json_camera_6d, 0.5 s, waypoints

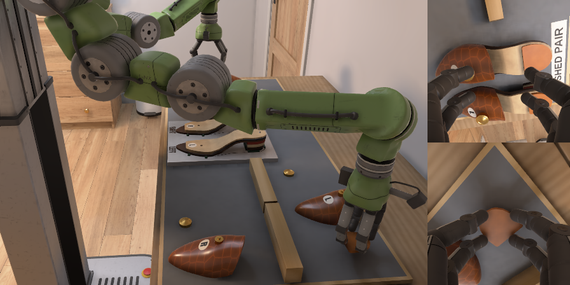R 273 178 748, 0 88 48, -61 38 -69, 25, tips 19 -20 145, 18 22 146, -18 20 146, -18 -23 146. L -18 -287 1441, -1 88 48, -99 -7 12, 61, tips 19 38 146, 18 -38 146, -18 -39 147, -18 38 147. Base. Camera 565, 1 -88 -48
{"right": {"position": [0.273, 0.178, 0.748], "rotation": [0.791, 0.296, -0.535, -0.612, 0.379, -0.695], "gripper": 0.025, "thumb": [0.019, -0.020, 0.145], "index": [0.018, 0.022, 0.146], "middle": [-0.018, 0.020, 0.146], "ring": [-0.018, -0.023, 0.146]}, "left": {"position": [-0.018, -0.287, 1.441], "rotation": [-0.140, 0.477, -0.868, -0.990, -0.075, 0.119], "gripper": 0.061, "thumb": [0.019, 0.038, 0.146], "index": [0.018, -0.038, 0.146], "middle": [-0.018, -0.039, 0.147], "ring": [-0.018, 0.038, 0.147]}, "base": [0.000, 0.000, 0.000]}

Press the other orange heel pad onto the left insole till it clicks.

{"right": {"position": [0.219, 0.068, 0.842], "rotation": [0.787, 0.303, -0.538, -0.617, 0.375, -0.692], "gripper": 0.010, "thumb": [0.019, -0.016, 0.144], "index": [0.018, 0.011, 0.142], "middle": [-0.018, 0.011, 0.142], "ring": [-0.018, -0.011, 0.143]}, "left": {"position": [-0.018, -0.287, 1.442], "rotation": [-0.140, 0.476, -0.868, -0.990, -0.074, 0.119], "gripper": 0.061, "thumb": [0.019, 0.038, 0.146], "index": [0.018, -0.039, 0.146], "middle": [-0.018, -0.038, 0.147], "ring": [-0.018, 0.038, 0.147]}, "base": [0.000, 0.000, 0.000]}
